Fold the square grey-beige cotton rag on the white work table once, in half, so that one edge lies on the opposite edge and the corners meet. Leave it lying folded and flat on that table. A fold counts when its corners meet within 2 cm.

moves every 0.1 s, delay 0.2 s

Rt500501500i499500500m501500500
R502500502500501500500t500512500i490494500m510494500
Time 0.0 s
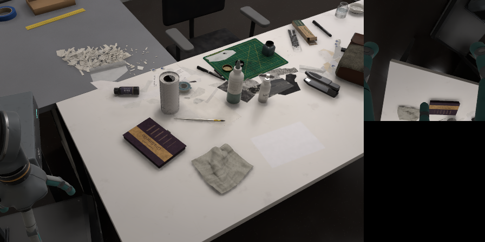C546 R424672348500600500470500595142t500418647i571541647m429541647e385558393

R505500504500502500500
R511501508500506500500t500511499i491495499m509495499
R518503512500509500500t500507499i491495499m509495499
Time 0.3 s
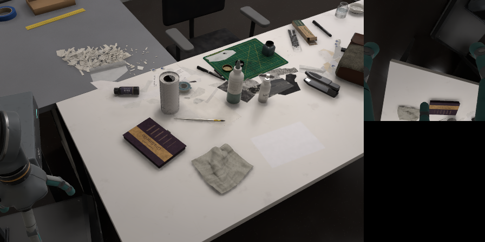C546 R424672348500600500470500595141t500421647i568539647m432539647e385558393

R526505519500512500500t500506500i490495500m510495500
R534506525500514500500t500505500i490494500m510494500
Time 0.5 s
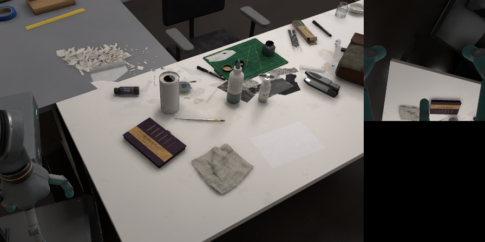C546 R425672349500600500472500596124t500430647i561535647m439535647e386558393

R541507530500516500500t500506500i489494500m511494500
R547509534500517500500t500507500i490494500m510494500
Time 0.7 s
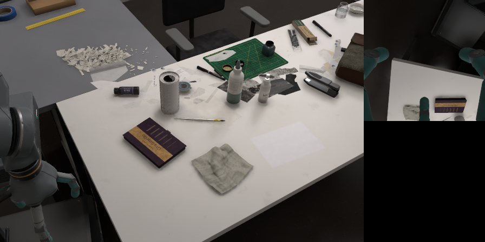C546 R428673351500600500477500597116t500433646i557533646m443533646e388558394

R550510536500517499500t500508500i490494500m510494500
R551511537500516499500t500508500i490494500m510494500
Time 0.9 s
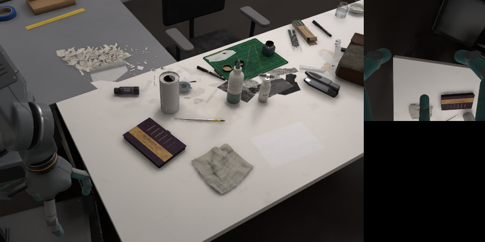C546 R435674356500600500487500599101t500438647i549529647m451529647e391559395

R551511537500516499500t500508500i490494500m510494500
R552511537501516499500t500509500i490494500m510494500
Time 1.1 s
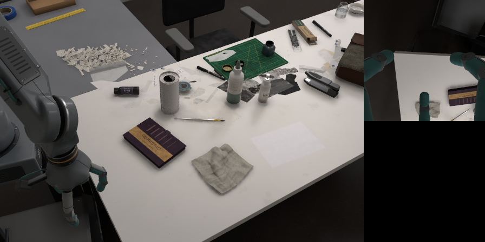C546 R444676362499600500497500600089t500442647i543525647m457525647e396561396

R552512537501517499500t500510500i490494500m510494500
R551513537501517500500t500512500i490494500m510494500
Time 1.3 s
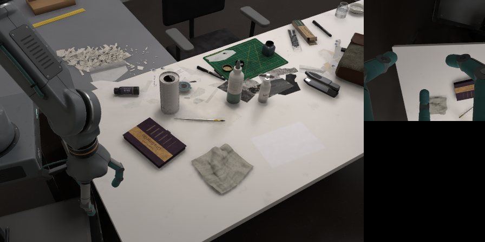C546 R453678369500600499507501600077t500447646i537522647m463522647e402562397

R550514536500517500500t500512500i496497500m504497500
R550515536500516499500t500512500i496498500m504498500
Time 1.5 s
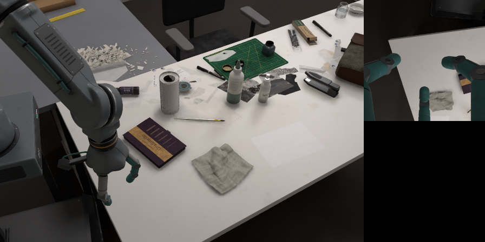C546 R462680375500600500516500599064t500453647i532518647m468518647e408565399

R550515536500516499500t500505500i499499500m501499500
R550516536500516499500t500508498i486492495m514492495
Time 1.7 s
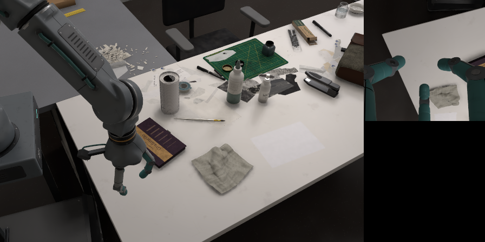C546 R470682381499600500526500596051t500461647i527515647m473515647e414568401

R550518536500517499500t500505500i499499500m501500500
R549520536501517499500t500510498i489494496m511494496
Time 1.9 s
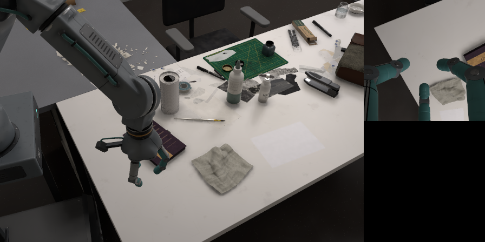C546 R477684386499600500533501594047t500466647i526515647m474515647e421572403

R549521535501516499500t500518494i483490491m517490491
R548523534501516499500t500499501i505503502m495503502
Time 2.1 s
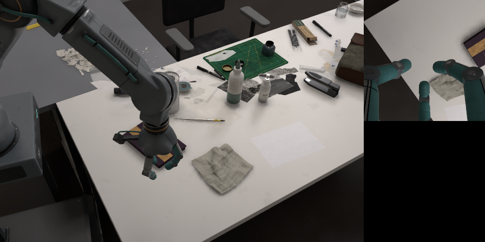C546 R485687392499600499542501591036t500469646i521512645m479512645e427577406

R546526533500516499500
R543529531500517499500
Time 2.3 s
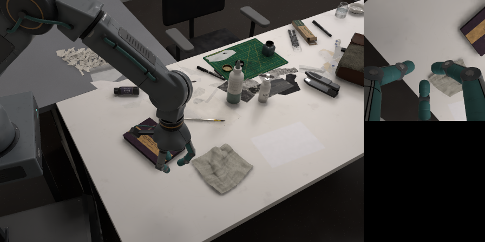C546 R496692399499600500553500585021t500478644i515508643m485508643e433582409

R537531527500517499500
R531532522500516499500m498501500
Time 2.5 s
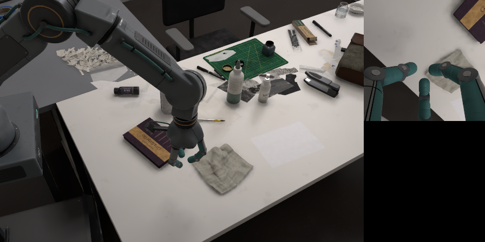C546 R502695404500600500559500581020t500479644i514508643m486508643e440589411

R522530516500515499500
R514527511500513499500
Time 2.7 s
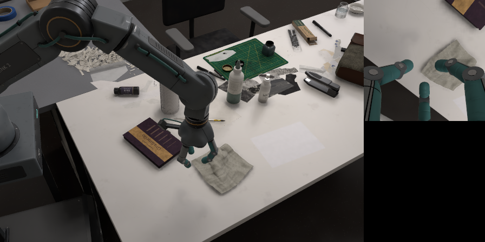C546 R511701410500600500569501573040t500472647i524514647m476514647e445596414

R508522506501510499500
R503515503501507500500
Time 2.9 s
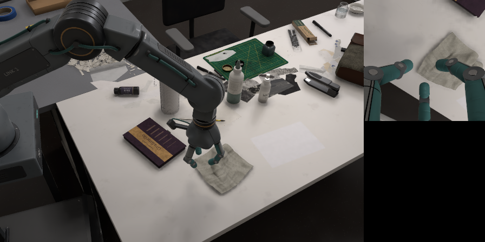C546 R515706413500600500574501568041t500472647i525514647m475514647e449602416

R501509501
R500504500500502500500
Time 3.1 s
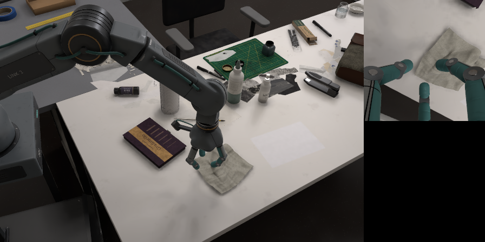C546 R517710414500600499578500562041t500472647i525514647m475514647e451606417

hold
hold
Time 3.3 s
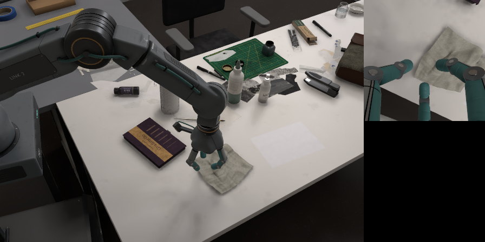C546 R518713415500600500581500559041t500472647i525514647m475514647e452608416

hold
hold
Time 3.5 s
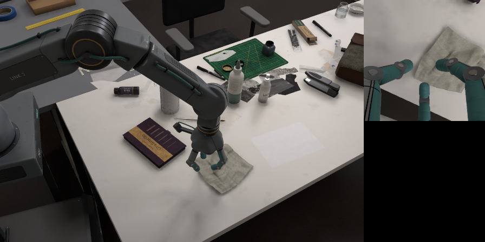C546 R518714415500600500581500558041t500472647i525514647m475514647e452608417

hold
R499498499
R498497499
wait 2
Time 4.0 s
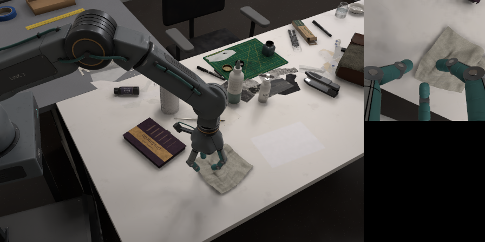C546 R518714415500600500581500558041t500472647i525514647m475514647e452608417

hold
R500501500
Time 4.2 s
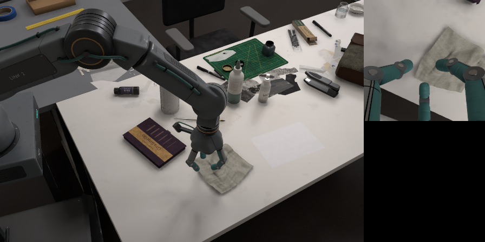C546 R517713415500600500581500558041t500472647i525514647m475514647e452607416

R499508500499501501500
R498519500499502502500
R497531501498504503500
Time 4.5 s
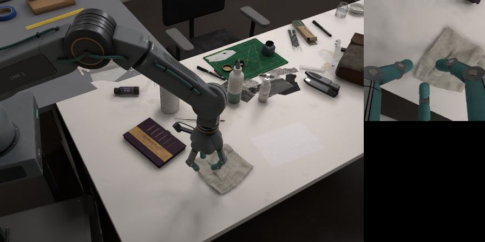C546 R517713415500600500581500558041t500472647i525514647m475514647e452607416

R497540501497504503500
R498538501497504503500
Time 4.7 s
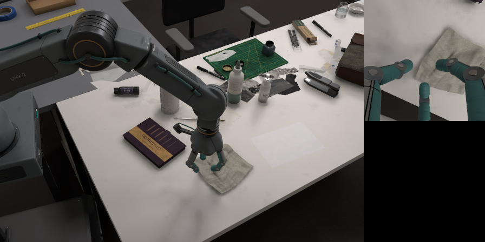C546 R517716415499600499582501557041t500472647i525514647m475514647e453609417

R499529500498503502500
R499517500
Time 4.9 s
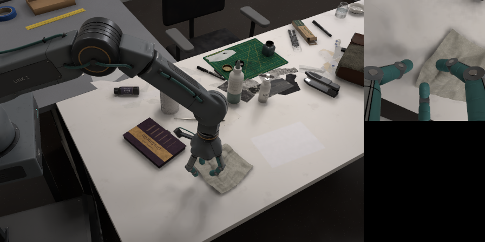C546 R517723415497600498583504555041t500472647i525514647m475514647e455614417

hold
hold
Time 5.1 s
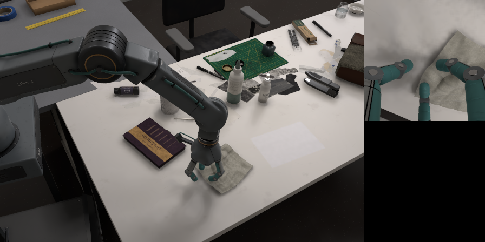C546 R517728415495600497584506554041t500472647i525514647m475514647e456619418

hold
hold
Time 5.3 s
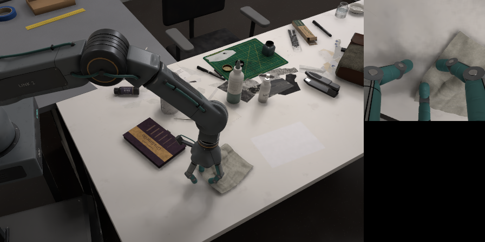C546 R517731415495600496585507553041t500472647i525514647m475514647e457621418

R499500500
R499501500
R499503500
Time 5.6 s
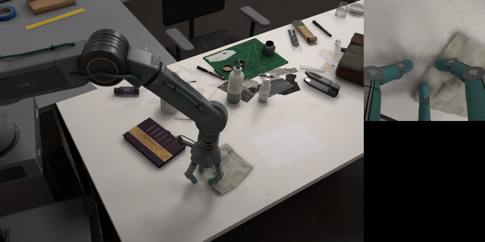C546 R517731415495600496585506553041t500472647i525514647m475514647e457621418

R499504500
R500505500
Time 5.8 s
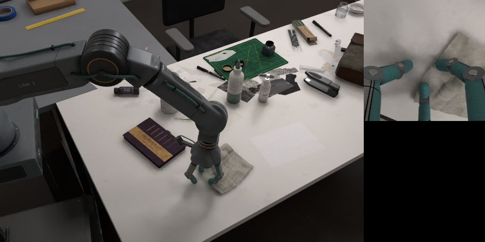C546 R517731415495600496585506553041t500472647i525514647m475514647e457621418

R500505500
R499499500i500501500
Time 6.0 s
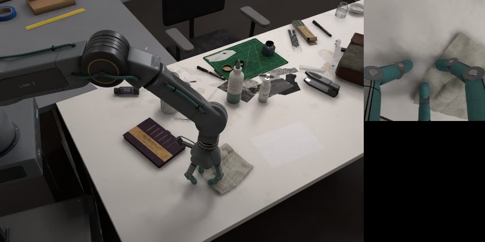C546 R517732415495600496585506553041t500472647i525514647m475514646e457621418

R499498499
hold
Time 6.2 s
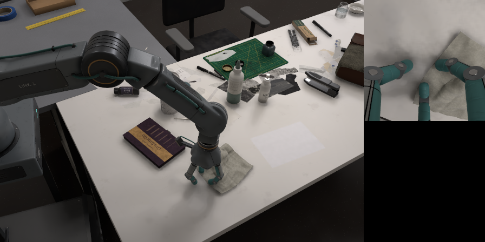C546 R517732415495600497585506553040t500472647i525513646m475514646e457622418

hold
hold
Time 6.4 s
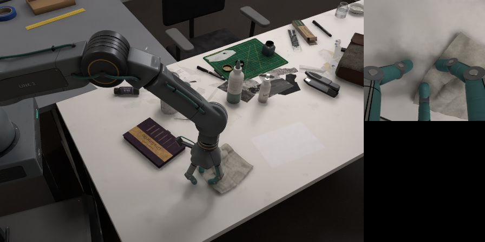C546 R517732415495600497585506553041t500471647i525514646m475514646e457622418

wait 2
R499501500
R499503500
R499504500
R499504499
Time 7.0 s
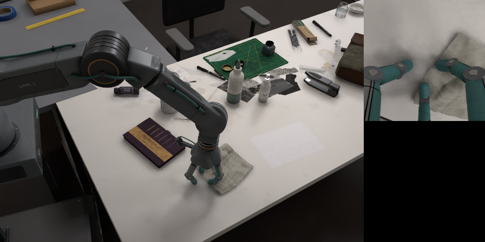C546 R517732415495600496585506553041t500471647i525514646m475514646e457622418

hold
Rt500501499m501500500
Rt500505499i495498499m505498499
R499503500t500503500i498499501m502499501
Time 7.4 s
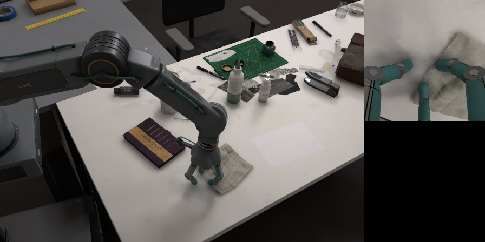C546 R517732415495600497585506553040t500472647i525514646m476513646e457622418

Rt500503499i496498499m504498499
Rt500499500i502501501m498501501
Rt500504499i496498499m505498499
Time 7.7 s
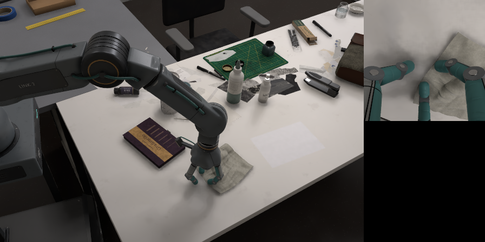C546 R517732415495600497585506553036t500474646i523513645m478513645e457622418

Rt500498501i502502501m498502501
R498503499t500502500i497499500m503499500
Rt500498501i503502502m498502502
Rt500504498i496498499m504498499
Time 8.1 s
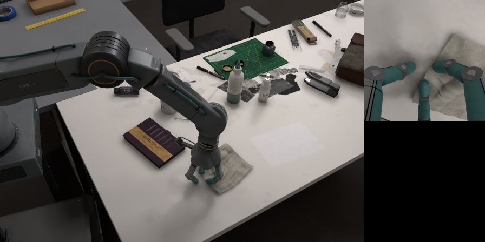C546 R517732415495600497585506553031t500475646i521512645m480511645e457622418

Rt500501501i500500502m500500502
Rt500503500i498499500m502499500
Rt500507498i493496498m507496497
Rt500502499i499500500m501499500
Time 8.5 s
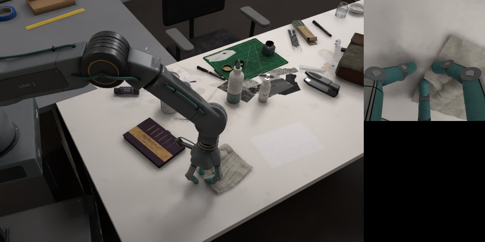C546 R517732415495600497585506553027t500477646i519511645m482510645e457622418

Rt500499501i503502502m497502502
R499502500t500500501i501501501m499500501
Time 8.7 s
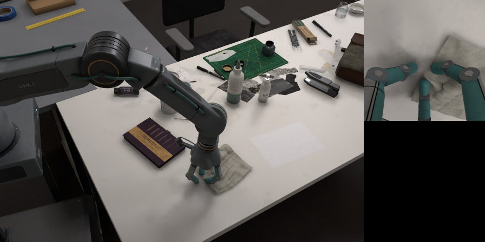C546 R516733415495600497585506553020t500481645i516509644m485508644e457622418

Rt500500501i502501503m497502503
Rt500503499i499500501m501500501
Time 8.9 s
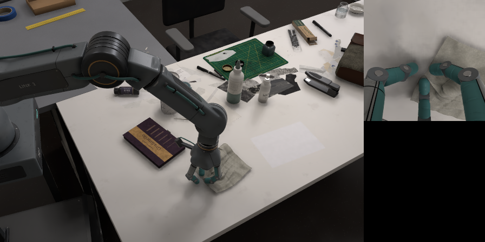C546 R516733415495600497585506553021t500480646i515509644m485508644e457622418

Rt500499501i504503503m496503503
Rt500504499i498499500m503499500
Rt500498501i503502502m497502502
Rt500503499i498499500m502499500
Rt500501501i500501502m499501502
Rt500503499i499500500m502500500
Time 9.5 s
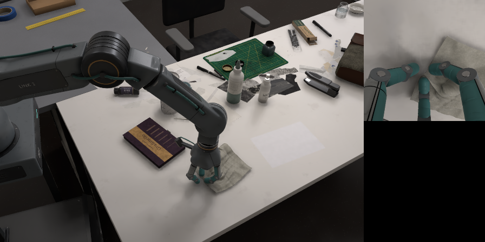C546 R517733415495600497585506553017t500482646i515508644m486507644e457622418

Rt500507497i493497497m507496497
Rt500502500i500501501m500500501
Rt500504499i496498499m503498499
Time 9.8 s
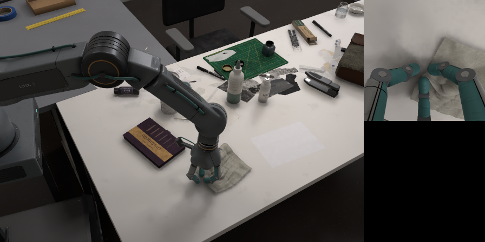C546 R517733415495600497585506553015t500483646i513507644m487507645e457622418

Rt500497502i504503503m496503503
R499502499t500503499i498499500m503499499
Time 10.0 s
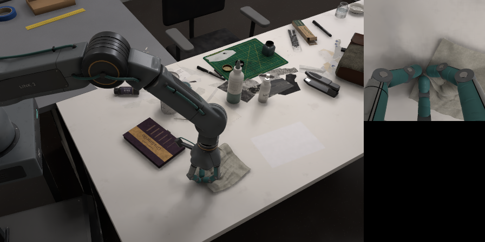C546 R516733415495600497585506553008t500487644i511506643m490505643e457622418

R499503499t500507497i492496497m509495496
Rt500506497i494496497m507496497
Rt500507496i491495495m510495495
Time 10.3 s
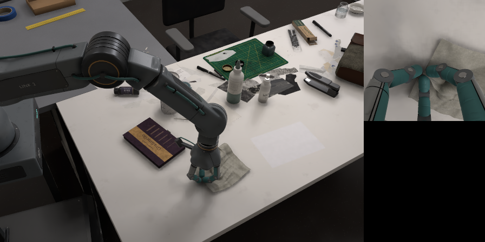C546 R516733415495600496585506553005t500488644i509505643m491505643e457622418

Rt500507497
Rm510495495
R499503500
Ri490495495
Rt500507496
